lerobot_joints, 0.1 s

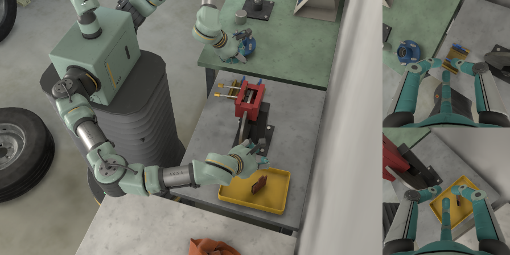R joints 97 42 -88 67 -75 75 -112, 662 -188 197, 27 68 -68, 44 -72 -54, 23, tips 0 -20 147, 17 10 147, -17 9 147. L joints 131 23 -120 116 -120 106 16, 491 189 209, 36 43 -83, 83 -56 7, 22, tips 0 19 146, 16 -10 146, -17 -9 146. Torso joints 264. Base. Camera 765 -790 1217, -27 51 -82, 93 37 -7
{"right_j1.pos": 96.6, "right_j2.pos": 41.8, "right_j3.pos": -88.2, "right_j4.pos": 66.9, "right_j5.pos": -75.1, "right_j6.pos": 74.8, "right_j7.pos": -112.4, "right_grip.pos": 16, "right_thumb_x.pos": 0.0, "right_thumb_y.pos": -19.6, "right_thumb_z.pos": 146.8, "right_index_x.pos": 16.8, "right_index_y.pos": 9.9, "right_index_z.pos": 146.6, "right_middle_x.pos": -16.5, "right_middle_y.pos": 9.2, "right_middle_z.pos": 146.6, "left_j1.pos": 131.0, "left_j2.pos": 22.9, "left_j3.pos": -120.2, "left_j4.pos": 115.7, "left_j5.pos": -119.8, "left_j6.pos": 106.4, "left_j7.pos": 15.9, "left_grip.pos": 16, "left_thumb_x.pos": 0.0, "left_thumb_y.pos": 19.1, "left_thumb_z.pos": 146.4, "left_index_x.pos": 16.1, "left_index_y.pos": -9.8, "left_index_z.pos": 146.1, "left_middle_x.pos": -16.8, "left_middle_y.pos": -9.5, "left_middle_z.pos": 146.4, "t1.pos": 263.9, "forward.pos": 0.0, "left.pos": 0.0, "turn_left.pos": 0.0}

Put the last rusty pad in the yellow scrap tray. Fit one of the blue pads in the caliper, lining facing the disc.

{"right_j1.pos": 101.1, "right_j2.pos": 39.8, "right_j3.pos": -88.5, "right_j4.pos": 66.0, "right_j5.pos": -74.2, "right_j6.pos": 80.7, "right_j7.pos": -123.8, "right_grip.pos": 16, "right_thumb_x.pos": 0.0, "right_thumb_y.pos": -19.6, "right_thumb_z.pos": 146.8, "right_index_x.pos": 16.6, "right_index_y.pos": 9.7, "right_index_z.pos": 146.5, "right_middle_x.pos": -16.5, "right_middle_y.pos": 9.0, "right_middle_z.pos": 146.1, "left_j1.pos": 128.6, "left_j2.pos": 21.6, "left_j3.pos": -120.8, "left_j4.pos": 111.3, "left_j5.pos": -117.9, "left_j6.pos": 108.8, "left_j7.pos": 18.8, "left_grip.pos": 16, "left_thumb_x.pos": 0.0, "left_thumb_y.pos": 19.2, "left_thumb_z.pos": 146.4, "left_index_x.pos": 16.4, "left_index_y.pos": -10.1, "left_index_z.pos": 146.3, "left_middle_x.pos": -16.7, "left_middle_y.pos": -9.6, "left_middle_z.pos": 146.5, "t1.pos": 263.7, "forward.pos": 0.0, "left.pos": -0.1, "turn_left.pos": 0.0}
